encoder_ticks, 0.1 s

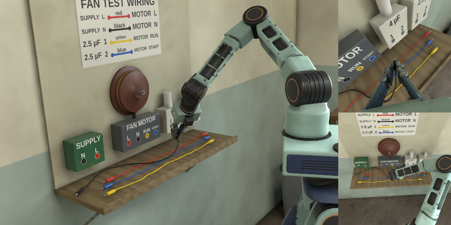R joints 61 55 64 128 -116 69 129, 516 -201 90, 41 -52 -75, -81 -59 -3, 12. Torso joints 405. Camera 96 1273 588, 28 -92 -26, -96 -28 -5
2745,2672,2774,3501,726,2832,3521,12,405

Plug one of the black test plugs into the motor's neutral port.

2741,2653,2791,3526,707,2789,3467,0,405
